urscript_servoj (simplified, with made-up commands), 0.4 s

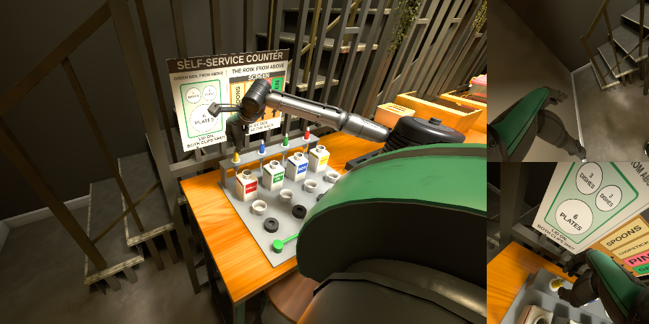R joints 29 78 -25 103 57 -68 43, 492 -455 163, 0 0 -100, 93 -36 0, 29, tips 15 25 124, 24 69 125, 6 69 125, -10 40 66, -22 39 60. L joints 22 117 25 99 117 -93 20, 326 375 537, 0 0 -100, -100 0 0, 96, tips 15 12 123, 21 -106 124, 4 -106 125, -13 -107 122, -28 -104 102. Torso joints 400. Base. Head -45 36. Camera 67 -62 524, 57 -57 -59, -71 -71 1
right: servoj([0.5089, 1.3681, -0.4305, 1.8031, 0.9944, -1.1922, 0.7454])
right: rq_move(178)
right: set_thumb([0.015, 0.025, 0.124])
right: set_index([0.024, 0.069, 0.125])
right: set_middle([0.006, 0.069, 0.125])
right: set_ring([-0.010, 0.040, 0.066])
right: set_little([-0.022, 0.039, 0.060])
left: servoj([0.3875, 2.0460, 0.4316, 1.7359, 2.0438, -1.6154, 0.3404])
left: rq_move(0)
left: set_thumb([0.015, 0.012, 0.123])
left: set_index([0.021, -0.106, 0.124])
left: set_middle([0.004, -0.106, 0.125])
left: set_ring([-0.013, -0.107, 0.122])
left: set_little([-0.028, -0.104, 0.102])
set_torso([0.400])
set_base([0.000, 0.000, 0.0000])
set_head([-0.7848, 0.6267])

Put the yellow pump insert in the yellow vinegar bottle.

right: servoj([0.4557, 1.3527, -0.4582, 1.7970, 0.9282, -1.1305, 0.7949])
right: rq_move(206)
right: set_thumb([0.015, 0.031, 0.124])
right: set_index([0.024, 0.064, 0.125])
right: set_middle([0.006, 0.064, 0.125])
right: set_ring([-0.010, 0.041, 0.066])
right: set_little([-0.021, 0.039, 0.060])
set_base([0.000, 0.000, 0.0001])
